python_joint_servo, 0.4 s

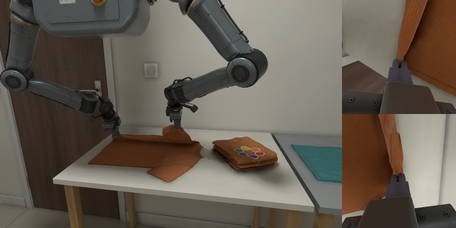R joints -11 44 -50 116 15 -58 -43, 326 -192 120, 49 2 -87, 87 4 49, 3. L joints 2 34 -64 98 21 -56 -37, 350 151 51, 49 2 -87, -87 -4 -49, 4. Torso joints 616. Base. Camera -704 -383 467, 94 20 -26, 21 -98 -2
right.servo_j([-0.189, 0.762, -0.870, 2.029, 0.265, -1.019, -0.758])
right.gripper.move(0.003)
left.servo_j([0.034, 0.599, -1.124, 1.718, 0.374, -0.983, -0.643])
left.gripper.move(0.004)
torso.move(0.616)
base.move(0.000, 0.000, 0.000)

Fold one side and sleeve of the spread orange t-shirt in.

right.servo_j([-0.222, 0.783, -1.033, 2.000, 0.596, -0.868, -0.925])
left.servo_j([0.050, 0.601, -1.253, 1.690, 0.595, -0.911, -0.721])
left.gripper.move(0.001)
